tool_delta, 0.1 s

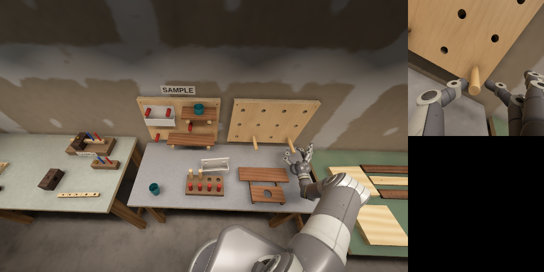R 613 891 610, 4 -2 100, 87 -49 -5, 37, tips 0 -31 176, 30 108 170, 0 29 178, -30 106 171. Base. Head 28 50. Camera 1044, 0 77 64, 100 0 0

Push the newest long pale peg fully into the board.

R500500482500500500504t500498500i500515489m500501500r500514490 B500500500
